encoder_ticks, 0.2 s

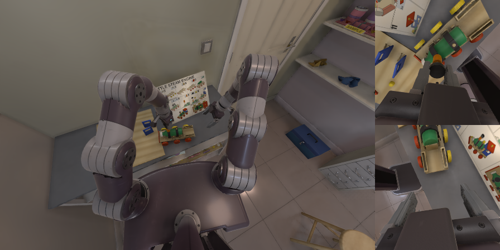R joints 22 50 -9 117 -137 -42 32, 426 -224 169, 2 49 -87, 100 -3 1, 94. L joints -23 34 14 101 0 29 -31, 431 32 170, 1 0 -100, -80 -59 -1, 33. Torso joints 796. Base. Camera 10 -15 837, 51 -10 -85, -19 -98 0
2294,2611,1946,3374,493,1569,2415,94,1788,2439,2207,3202,2048,2382,1699,33,796,0,0,2048

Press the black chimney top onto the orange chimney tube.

2294,2612,1946,3374,493,1569,2415,94,1786,2445,2210,3199,2048,2376,1700,23,796,0,0,2048
